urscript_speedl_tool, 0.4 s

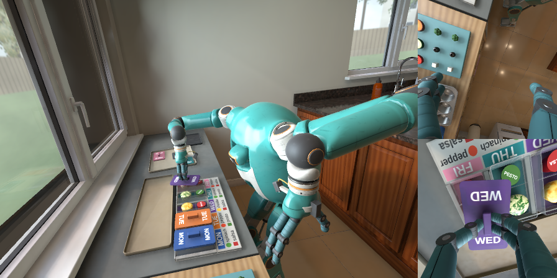R -173 519 904, 0 100 -2, -13 -2 -99, 9, tips 0 -14 145, 12 13 146, -12 12 146. L 179 413 370, 1 100 -2, 92 -1 40, 126, tips 0 83 141, 12 -82 142, -12 -82 142. Base. Camera 604, -3 34 94, 100 9 0

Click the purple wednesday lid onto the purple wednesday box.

speedl(in_tool([0.111, 0.125, 0.008, 0.00, 0.00, -0.52]), a=5) # right
rq_move(255) # right
set_thumb([0.000, 0.000, 0.000]) # right
set_index([0.000, 0.000, 0.000]) # right
set_middle([0.000, 0.000, 0.000]) # right
speedl(in_tool([0.000, 0.000, 0.000, 0.00, 0.00, 0.00]), a=5) # left
rq_move(0) # left
set_thumb([0.000, 0.000, 0.000]) # left
set_index([0.000, 0.000, 0.000]) # left
set_middle([0.000, 0.000, 0.000]) # left
set_base([0.000, 0.000, 0.000])
